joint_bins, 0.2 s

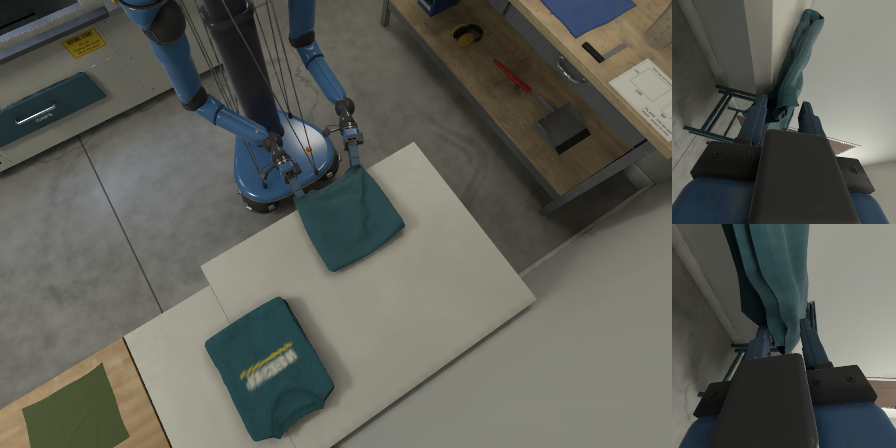R joints -32 -15 98 -83 -35 -1, 511 -97 4, 98 -6 -18, 18 -1 98, 42. L joints 0 -19 103 77 -22 11, 517 131 23, 91 -37 -17, 16 -6 99, 44. Torso joints 638. Base. Camera 999 -247 1243, -25 16 -95, 52 85 0

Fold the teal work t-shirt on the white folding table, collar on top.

128 127 136 137 127 117 113 127 128 132 118 128 139 119 128 128 128 128
